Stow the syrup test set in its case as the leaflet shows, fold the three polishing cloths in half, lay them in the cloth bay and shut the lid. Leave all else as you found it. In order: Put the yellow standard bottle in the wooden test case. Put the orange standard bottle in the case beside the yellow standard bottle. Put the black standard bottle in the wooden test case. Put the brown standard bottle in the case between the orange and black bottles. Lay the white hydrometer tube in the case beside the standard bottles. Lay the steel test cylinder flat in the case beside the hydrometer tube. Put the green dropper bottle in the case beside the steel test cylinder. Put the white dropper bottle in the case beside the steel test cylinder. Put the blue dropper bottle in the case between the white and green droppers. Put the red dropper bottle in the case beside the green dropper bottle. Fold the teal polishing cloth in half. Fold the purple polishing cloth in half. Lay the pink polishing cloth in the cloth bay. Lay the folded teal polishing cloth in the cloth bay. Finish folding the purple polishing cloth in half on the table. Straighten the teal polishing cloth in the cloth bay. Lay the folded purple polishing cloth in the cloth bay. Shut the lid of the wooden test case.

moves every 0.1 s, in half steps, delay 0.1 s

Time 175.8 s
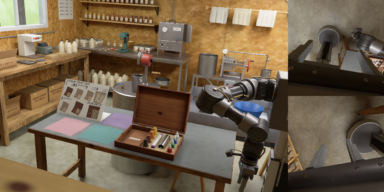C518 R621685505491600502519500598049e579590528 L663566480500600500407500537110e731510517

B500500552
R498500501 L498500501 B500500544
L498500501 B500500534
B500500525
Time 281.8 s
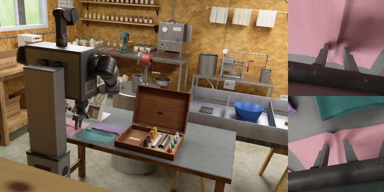C518 R389726715484598507461500408031e454633694 L350726732494600503461500408031e310615742

hold
hold
R502506499500500500495 L499506503501500502495
hold
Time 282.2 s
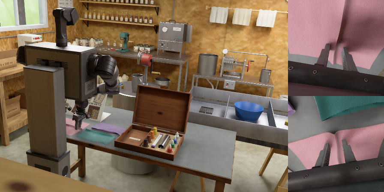C518 R389726715484598507460500408026e454633694 L350726732494600503461501408026e309615742

hold
L501504502500500500500
R501506502499500498495 L499504503500500500495
hold
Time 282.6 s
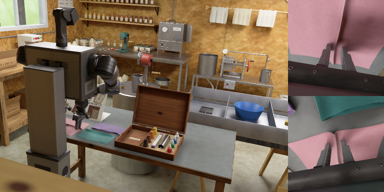C518 R389726715484598507460500408021e455633694 L350726732494600503461500408021e310615742

hold
hold
R502506499500500500494 L500504500500500500494
hold
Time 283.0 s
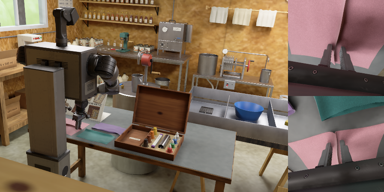C518 R389726715484599507460500408015e454633694 L350726732494600503461500408016e310615742

hold
hold
R503506501500500500495 L499504503500500500495
hold
hold
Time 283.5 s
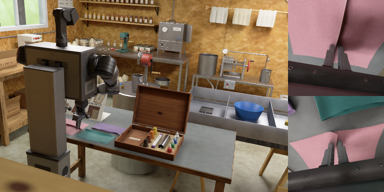C518 R389726715484599507460500408010e454633694 L350726732494600503460500408011e310615742

hold
R503506501500500500496 L500504500500498500496
hold
R503506501500500500497 L500504500501500502497
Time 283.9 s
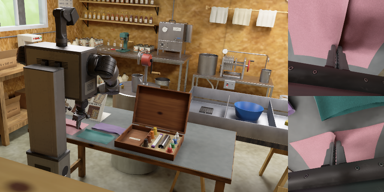C518 R389726715484598507461500408004e454633694 L350726732494600503461500408004e310615742

hold
hold
L498504501500500500500
hold
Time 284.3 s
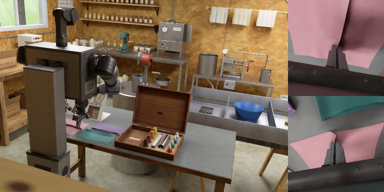C518 R389726715484598507461500408002e454633694 L350726732494600503461501408003e310615742

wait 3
R503504501 L500502500
R503498501 L500496500
R503490501 L498488501
R502480499 L498478501
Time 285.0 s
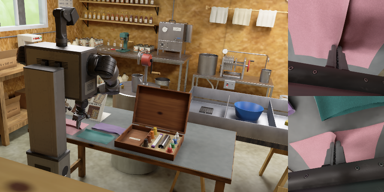C518 R389726715484598507461500408002e455633694 L350726732494600503461501408003e310615742

R502470499 L499468498
R502466499 L499464498
R502464499 L498462501
R499464498 L498464501
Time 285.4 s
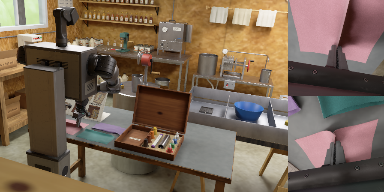C518 R389721715484598507461500408002e456631695 L350721732494600503461501408003e308611743

R502462499 L501464502
R504462499 L502462499e504470509
R506462500 L504460500
R508460499 L506458500
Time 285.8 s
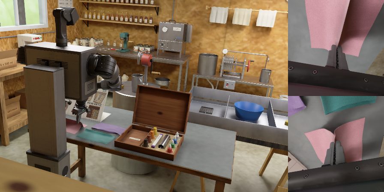C518 R389713715484598507461500408002e458627697 L350713732494600503461501408003e307606744

R511458500500500500500 L506458500501500502500
R511456500 L509458501
R515458500501500502500e520470513 L512458502
R517458500e522460517 L515458500501500502500
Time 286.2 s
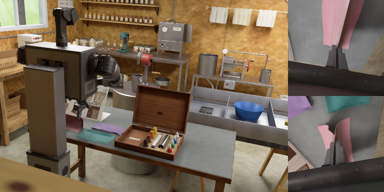C518 R391706715483598507461500408002e461623699 L351705732494600504461501408003e308600746

R524462501e526454518 L522462500
R530468501e529462512 L527466502501500504500
R535470501e535468508 L533470502
R537472501500500500500e537466507 L536472503
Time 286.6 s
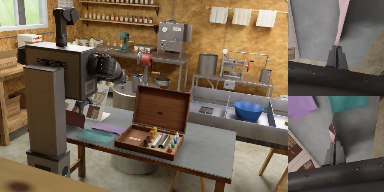C518 R395697716482598508460500408002e466615702 L355697732493600504461501408003e312595748

R539472502e537460507 L537474502
R539474502500500500500e540464504 L537472502
R539474502e541468501 L537472501501500502500
R539474502 L535474501
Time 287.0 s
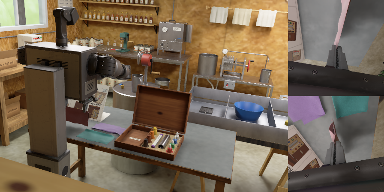C518 R403691716482598508460500408002e473609703 L363691733492600504461501408003e320591750

R536476499498500501500 L533478502
R530480501 L529480503
R522486500500500500500 L520486501
R513490501 L511492500501500502500
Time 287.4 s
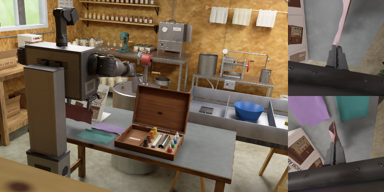C518 R409687716481598508460500408002e480604702 L369687733492600505461501408003e327588750

R506496500 L504496500
hold
R502500499
hold
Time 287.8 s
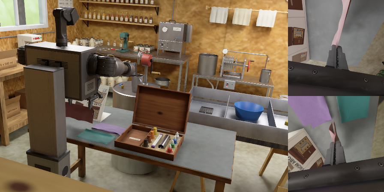C518 R411685716481598508460500408002e482603702 L371685733491599505461501408003e329587751

hold
hold
hold
hold
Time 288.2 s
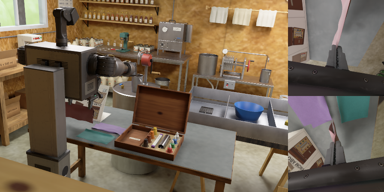C518 R411685716481598508460500408002e482603702 L371685733491599505461501408003e329587751

hold
hold
hold
B500500496
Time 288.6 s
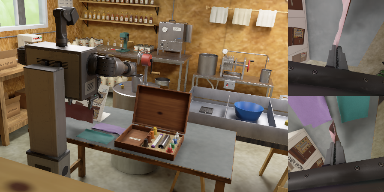C518 R411685716481598508460500408002e482603702 L371685733491599505461501408003e329587751

B500500488
B500500476
L502500499 B500500465
B500500455
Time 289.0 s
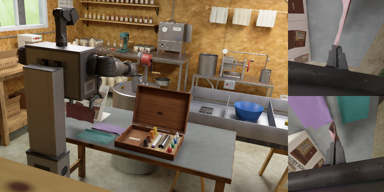C518 R413685716482598508458500409002e485603699 L373685734491599505459501409003e333587752

R505500497 B500500447
R504500498 B500500439
L500502500 B500500431
B500500427
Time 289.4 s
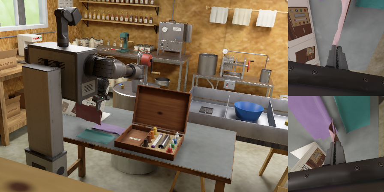C518 R429685710483598511444500417002e496603683 L392685734492599506445501417003e354587759

B500500421
L502500499 B500500419
B500500417
R500500497 B500500417
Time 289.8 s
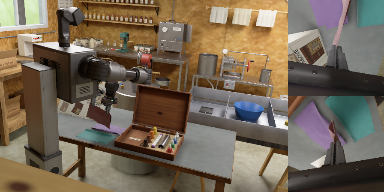C518 R448685698486598515427500431002e508603657 L418685730494599508428501431003e386587762

B500500418
B500500421
B500500427
B500500431
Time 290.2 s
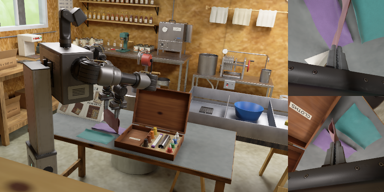C518 R465685681490598518413500451002e513603627 L444685719496599509413501450003e420587758

B500500439
L496500503 B500500445
R499500502 B500500455
B500500464
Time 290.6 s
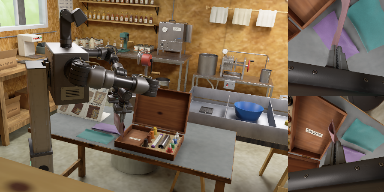C518 R475685665493598519406500467002e513603603 L461685706497599510406501467003e445587749

B500500475
L496502505 B500500486
R497500503
hold
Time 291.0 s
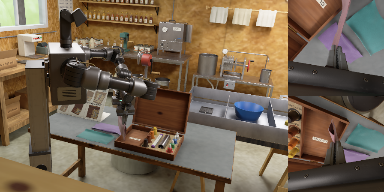C518 R479685658495598520403500475002e511603593 L468685700498599510403501474003e455587744

hold
hold
hold
L501500498
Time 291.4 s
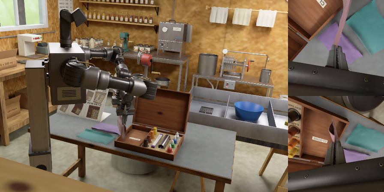C518 R478685659495598520403500475002e511603594 L467685701498599510403501474003e455587744

hold
hold
hold
hold
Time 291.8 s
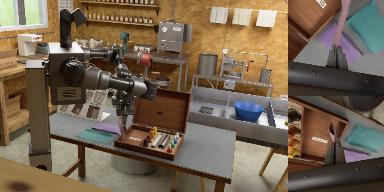C518 R479685658495598520403500475002e511603594 L467685700498599510403501474003e455587744

hold
hold
R500498500 L502498501
R502496499500502500500 L504496501500502500500e502486499
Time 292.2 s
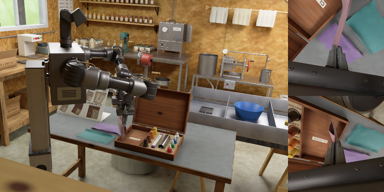C518 R479685659495598520403500475002e511603594 L467685700498599510403501474003e455587744

R504492499 L508492502500504500500e509472490
R507490498500504500500 L515490500500504500500e509472490
R509490497500508500500 L521490500499508502500e510478488
R516486496500512500500 L531488501499510502500e507484490
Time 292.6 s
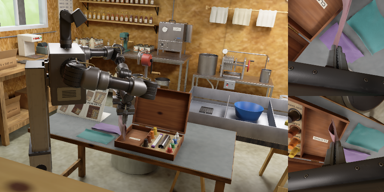C518 R479684659495598520403500476002e511603593 L469684700498599510403501476003e456583743

R516492494500514500500e505490491 L537492501502514501500
R520490495500516500500e507476492 L546490501502516501500
R523496494500518500500e509472492 L550496500500520500500
R524498495500520500500e506482493 L554498499500520500500
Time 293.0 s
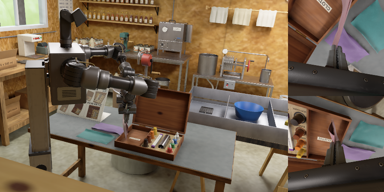C518 R482682658497598520401500485002e512600592 L476682701498599511401500485003e458580740

R524500495500520500500e505492491 L557500498501522498500
R524500497500522500500e502498494 L557500498502522499500e513508479
R526500497500522500500 L557500498501522498500
R526500497500522500500 L557500498500522500500
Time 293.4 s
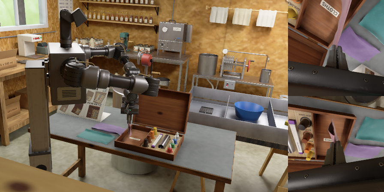C518 R487682657500598521400500499002e513598590 L487682700500599511400500500003e461580736

R524502497500522500500 L557500496500522500500
R523500499500522500500 L557500496502520499500
R525500499500522500500 L558500494502520499500
R525500499500522500500 L558500494501522498500
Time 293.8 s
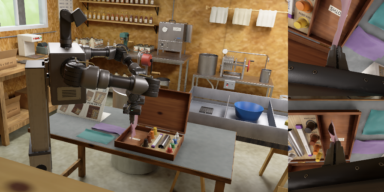C518 R492682657503598521401500514002e514598589 L498682699501599511401500514003e464581731

R523502499500520500500 L554500495500522500500
R521500500498518499500 L547500495501518498500
R516500501498514499500 L538500497501514498500
R513500500500512500500 L530500498501512498500
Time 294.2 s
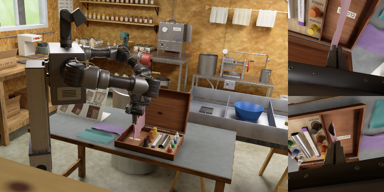C518 R497682657505598520404500528002e514598588 L509682698503599510404500528003e468581724

R508500500500508500500 L521500498500508500500
R504500499500506500500 L513500500502506501500
L506500500
hold
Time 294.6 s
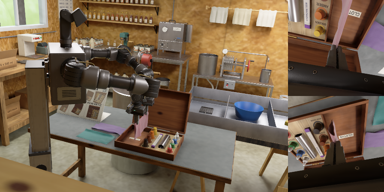C518 R499682657507598520406500534002e514598588 L514682697504599510406500534003e469582721

hold
hold
hold
hold
